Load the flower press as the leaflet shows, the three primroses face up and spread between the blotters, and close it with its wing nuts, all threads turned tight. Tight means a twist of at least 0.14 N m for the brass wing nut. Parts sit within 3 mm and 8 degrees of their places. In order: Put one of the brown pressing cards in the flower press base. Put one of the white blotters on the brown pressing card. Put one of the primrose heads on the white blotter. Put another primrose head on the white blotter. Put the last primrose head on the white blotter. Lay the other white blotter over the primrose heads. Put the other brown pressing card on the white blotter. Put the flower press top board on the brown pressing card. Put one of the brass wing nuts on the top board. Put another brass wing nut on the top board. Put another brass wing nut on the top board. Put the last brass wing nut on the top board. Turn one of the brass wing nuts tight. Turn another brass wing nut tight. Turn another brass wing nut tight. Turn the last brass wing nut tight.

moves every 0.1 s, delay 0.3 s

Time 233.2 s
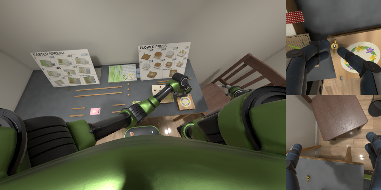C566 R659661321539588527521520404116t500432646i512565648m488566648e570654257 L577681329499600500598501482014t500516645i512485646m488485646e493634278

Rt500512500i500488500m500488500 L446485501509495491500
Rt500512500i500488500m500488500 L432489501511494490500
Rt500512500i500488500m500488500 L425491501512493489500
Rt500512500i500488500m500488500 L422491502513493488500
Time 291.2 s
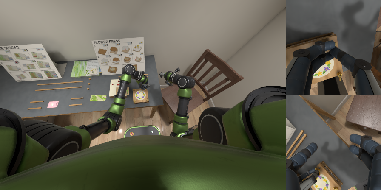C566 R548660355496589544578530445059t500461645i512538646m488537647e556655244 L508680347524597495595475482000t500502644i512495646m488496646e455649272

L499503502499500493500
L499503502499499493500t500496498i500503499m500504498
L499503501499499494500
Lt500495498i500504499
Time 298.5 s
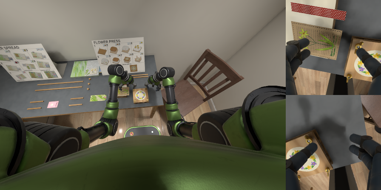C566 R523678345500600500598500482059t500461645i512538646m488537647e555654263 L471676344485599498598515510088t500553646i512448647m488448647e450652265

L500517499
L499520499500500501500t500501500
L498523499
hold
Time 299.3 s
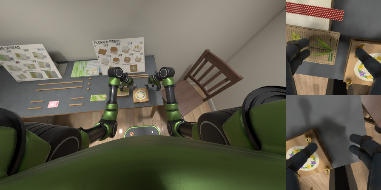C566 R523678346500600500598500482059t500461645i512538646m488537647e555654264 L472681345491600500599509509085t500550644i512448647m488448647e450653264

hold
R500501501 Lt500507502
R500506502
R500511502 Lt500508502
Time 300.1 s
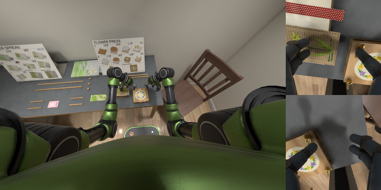C566 R523679346500600500598500482059t500461645i512538646m488537647e555654264 L472681345493600501599507509086t500551645i512448647m488448647e449653263

R481504491
R476502496 Lt500510500
R476501507
R482501518t500497501
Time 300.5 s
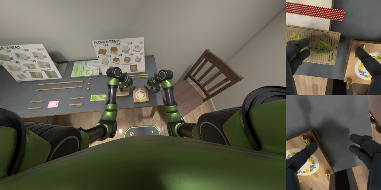C566 R522683344500600501598500482058t500462645i512538646m488537647e555655262 L472681345493600501599507509086t500551646i512448647m488448647e449653263

R495501526 Lt500510500
R507501528t500497501 Lt500510500
R518501523 Lt500510500
R525501516
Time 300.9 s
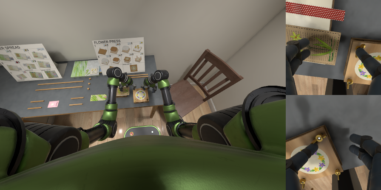C566 R515683346501600500598500482058t500462645i512538646m488537647e554654263 L471681346493600501599507509087t500552646i512448647m488448647e450653264

R526501504
R524501493t500502499
R515501483t500503499
R505501477t500505499 Lt500510499
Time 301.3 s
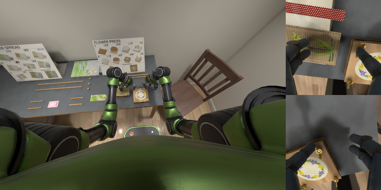C566 R520683352500600500598500482063t500457646i512538646m488537647e554654268 L472681345493600501599507509087t500553646i512448647m488448647e450653263

R492501476t500505499
R482501479t500504500
R475501489t500502500 Lt500511500
R474502500
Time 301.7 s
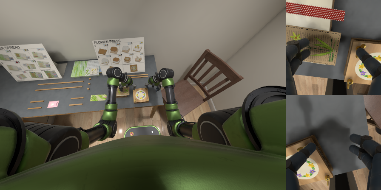C566 R524683347500600501598500481061t500459645i512538646m488537647e555654264 L471681345493600501599507509087t500553646i512448647m488448647e449653263

R479501514
R488501523t500496501
R501501527
R512501527t500495501
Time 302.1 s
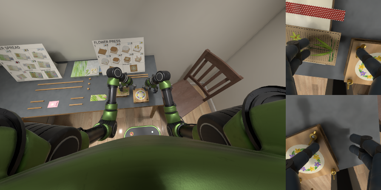C566 R517683343500600501598500482055t500465645i512538646m488537647e555655261 L471681346493600501599507509087t500553645i512448647m488448647e449653263

R522501520t500496500
R527501510
R525501498
R520501487t500503500
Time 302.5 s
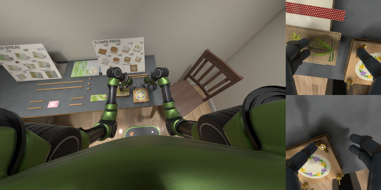C566 R517683350500600500598500482060t500460646i512538646m488537647e554654267 L471681345493600501599507509088t500553645i512448647m488448647e450653263

R509501479
R499502475t500505500
R487502476t500506499
R478502482 Lt500511501
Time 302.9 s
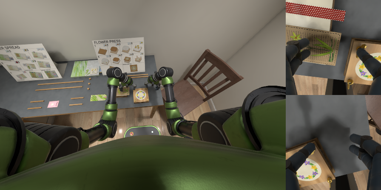C566 R524683350500600501598500482064t500456646i512538646m488537647e555654267 L471681345493600501599507509088t500553645i512448647m488448647e450653263

R474502495t500501500
R475501507
R483501519t500497501
R494501525t500495501
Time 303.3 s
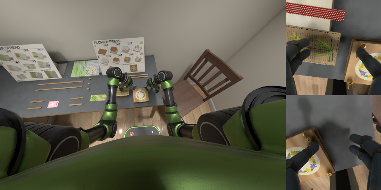C566 R520683343500600501598500482055t500465645i512538646m488537647e555655261 L471681345493600501599507509088t500553646i512448647m488448647e449653263

R507501527 Lt500511499
R518502524t500495500
R525501516 Lt500510499
R527502505
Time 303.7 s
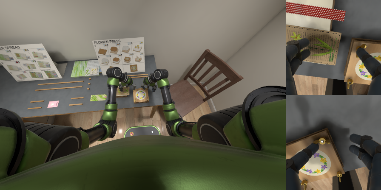C566 R516683347501600500598500482057t500463646i512538646m488537647e554654265 L471681345493600501599507509088t500553646i512448647m488448647e450653263

R522501493
R515502483t500503500
R507501480t500504500 Lt500509500
R501502481t500506500
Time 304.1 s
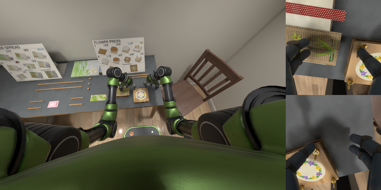C566 R522683351500600500598500482064t500457646i512538646m488537647e554654268 L471681345493600501599507509089t500554646i512448647m488448647e450653263

R494502484t500505500
R489502490t500504500 Lt500509500
R485502495
R483502497t500498500
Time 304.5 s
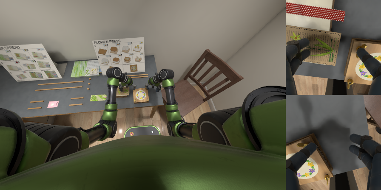C566 R524683346500600501598500481060t500460645i512538646m488537647e556654263 L471681345493600501599507509088t500554646i512448647m488448647e449653263

R482502498t500495500
R481502499t500490501
R484502500t500485502
R488502500t500480502
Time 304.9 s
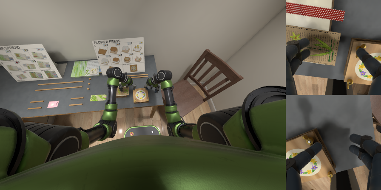C566 R520683344500600501598500481049t500471644i512538646m488537647e555655261 L471681345493600501599507509087t500553646i512448647m488448647e449653263

R495502499t500475503
R500503498t500471502
R501503498t500468502 Lt500512499
Rt500467501
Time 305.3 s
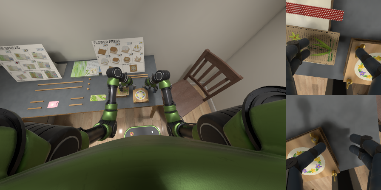C566 R517683344500600501598500481043t500477643i512538646m488537647e554654262 L471681345493600501599507509086t500551646i512448647m488448647e449653263

Rt500467500 Lt500512499
Rt500467500 Lt500512500
R493503500t500467499 Lt500513500
Rt500466498
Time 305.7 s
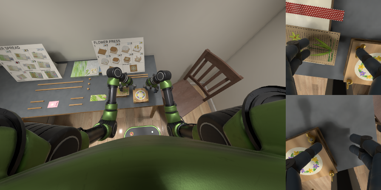C566 R519683344500600501598500481051t500469644i512538646m488537647e554655261 L471681345492600501599507509087t500552645i512448647m488448647e449653263

R493503501t500466498
R500501501t500465497 Lt500514500
R507498502t500464497
R507495503 Lt500515500
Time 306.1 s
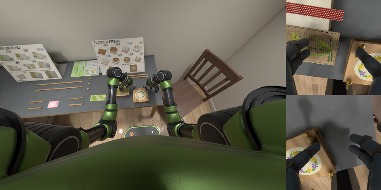C566 R520683344500600501598500481054t500466645i512538646m488537647e554655261 L471681345492600501599508509086t500551645i512448647m488448647e448653263

R503491503t500469496 L499519498
R498485504t500475496 L499515498
R496482504t500479496 L500509498t500514499
R492486506t500483497 L501503498
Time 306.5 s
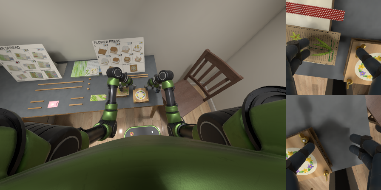C566 R523682344501600500598499481066t500454646i512538646m488537647e555655261 L471681345492600501599507509087t500553646i512448647m488448647e449653263

R492492508t500508501 L501496499
R492496509t500523503 L502488499t500510499
R493498509t500523502 L501482499
R494499505t500515500 L495482502t500499499
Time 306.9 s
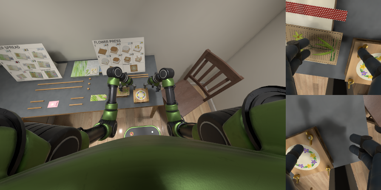C566 R523678344501600500598500482086t500434643i512538646m488537647e556654262 L471680344491600500599509509091t500556646i512448647m488448647e450653263

L488489503t500491500
Rt500503500 L487496504t500489500
hold
Lt500495500
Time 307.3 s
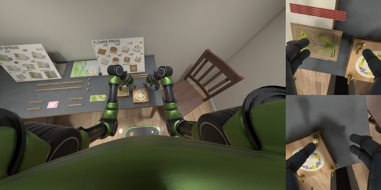C566 R520677346500600500598500482061t500459645i512538646m488537647e554654264 L470676344486599499599514509098t500564645i512448647m488448647e450652264

hold
hold
hold
hold
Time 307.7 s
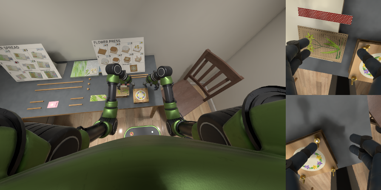C566 R520677346500600500598500482059t500461645i512538646m488537647e554654265 L468675345485599498598515509088t500554645i512448647m488448647e450652265

hold
R500501499
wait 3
R500505498
R500511498
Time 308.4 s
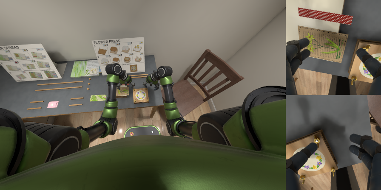C566 R520677346500600500598500482059t500461645i512538646m488537647e554654265 L468675345485599498598515509088t500553645i512448647m488448647e450652266

R500516497
R500517498
R500517498
R500517499
R500517499
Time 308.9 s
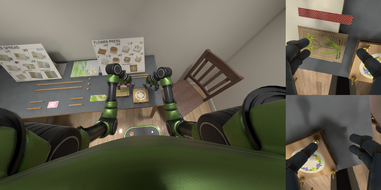C566 R520680346500600500598500482059t500461645i512538646m488537647e554654263 L468675345485599498598515509088t500553645i512448647m488448647e450652266

R501521499
Rt500498501
R502520499t500497502
Rt500496503
